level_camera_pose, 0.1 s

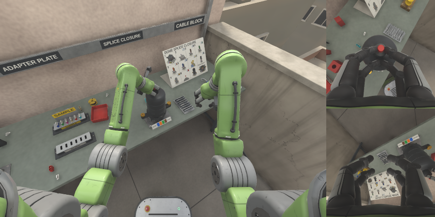R 194 478 412, 1 96 29, -100 1 -1, 30, tips 18 -23 146, 18 23 146, -18 23 146, -18 -23 146. L -55 538 542, 32 82 48, 86 -4 -50, 11, tips 18 13 147, 18 -13 146, -18 -6 146, -18 5 146. Base. Head 0 52. Camera 1615, 0 79 61, 100 0 0
R548620353501596529400501499030t500500500i500500500m500500500r500500500 L486634385532582548586496450011t500500500i500500500m500500500r500500500 B500500500 E500500

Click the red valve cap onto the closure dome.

L486635385532582548586495450000t500489495i500513495m500511495r500488494
